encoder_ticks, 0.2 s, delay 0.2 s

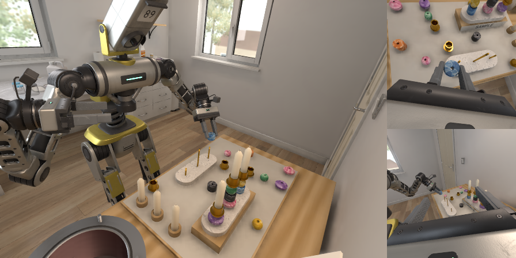R joints 8 34 43 130 -62 87 -34, 326 -250 1161, 43 90 -7, 90 -42 13, 110. L joints 11 38 -13 142 -142 93 21, 391 180 948, 58 -26 -77, -40 -91 0, 34. Torso joints 410. Base. Camera 777 -475 1372, -53 71 -47, 78 63 7
2137,2430,2534,3522,1338,3036,1664,110,2168,2482,1896,3668,434,3104,2283,34,410,0,0,2048

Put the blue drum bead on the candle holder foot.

2137,2430,2534,3523,1338,3036,1664,110,2234,2428,1808,3627,374,3122,2301,0,410,0,0,2048
